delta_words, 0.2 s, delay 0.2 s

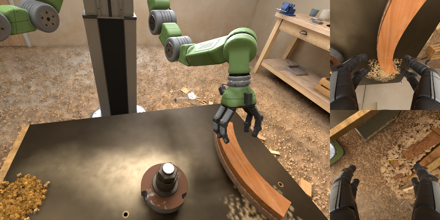R -648 348 278, 12 97 -21, -34 -16 -93, 126, tips 18 -74 147, 18 74 147, -18 74 147, -18 -74 147. L 262 380 354, 18 90 -41, 96 -8 26, 79, tips 18 48 147, 18 -47 146, -18 -47 147, -18 47 147. Camera 503, 7 65 75, 99 -10 0

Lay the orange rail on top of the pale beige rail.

R right 0 tipaway 0 L left 22 up 26 away 42 tipnear 2 tipright 2 open 1t500501500i500499500m500500500r500501500
